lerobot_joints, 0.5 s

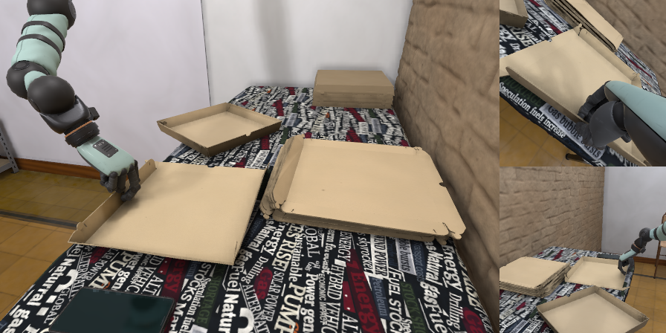R joints 66 6 64 -44 -50 -31, 273 -271 21, -14 -1 -99, 99 7 -14, 0, tips 16 44 120, 21 58 124, 5 58 124, -12 43 56, -28 40 51. Torso joints 428. Base. Camera 707 -755 392, -24 85 -48, 97 25 -3
{"j1.pos": 65.7, "j2.pos": 5.7, "j3.pos": 63.8, "j4.pos": -44.1, "j5.pos": -49.7, "j6.pos": -30.7, "grip.pos": 0, "thumb_x.pos": 16.0, "thumb_y.pos": 44.2, "thumb_z.pos": 120.2, "index_x.pos": 21.5, "index_y.pos": 58.5, "index_z.pos": 124.4, "middle_x.pos": 5.0, "middle_y.pos": 58.1, "middle_z.pos": 123.9, "ring_x.pos": -11.8, "ring_y.pos": 42.6, "ring_z.pos": 55.6, "little_x.pos": -27.8, "little_y.pos": 40.3, "little_z.pos": 51.1, "t1.pos": 428.4, "forward.pos": 0.0, "left.pos": 0.0, "turn_left.pos": 0.0}

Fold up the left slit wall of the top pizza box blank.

{"j1.pos": 70.4, "j2.pos": 4.0, "j3.pos": 68.7, "j4.pos": -53.0, "j5.pos": -49.2, "j6.pos": -26.0, "grip.pos": 10, "thumb_x.pos": 15.8, "thumb_y.pos": 35.9, "thumb_z.pos": 121.1, "index_x.pos": 22.1, "index_y.pos": 65.7, "index_z.pos": 124.7, "middle_x.pos": 5.0, "middle_y.pos": 65.3, "middle_z.pos": 124.1, "ring_x.pos": -11.7, "ring_y.pos": 42.2, "ring_z.pos": 57.0, "little_x.pos": -27.7, "little_y.pos": 39.8, "little_z.pos": 52.6, "t1.pos": 428.4, "forward.pos": 0.2, "left.pos": 0.0, "turn_left.pos": 0.0}
